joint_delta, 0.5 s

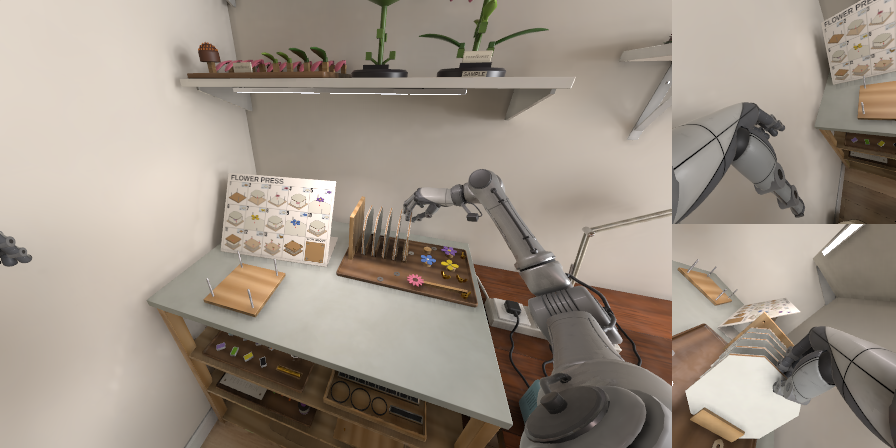R joints 20 61 18 86 93 -70 -50, 653 -589 169, 47 10 -88, 64 64 42, 3, tips 17 41 134, 26 58 135, 7 61 135, -11 44 64. L joints 95 85 -73 104 -94 72 -137, 602 298 305, 0 0 -100, -100 0 0, 104, tips 9 10 133, 25 -112 135, 6 -113 135, -11 -113 131. Torso joints 685. Base. Head -27 30. Camera 136 -42 558, 77 -39 -51, -45 -89 0

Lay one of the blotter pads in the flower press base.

R579568413499462430566498t502514495i498494498m499492496r500502496 B500500500
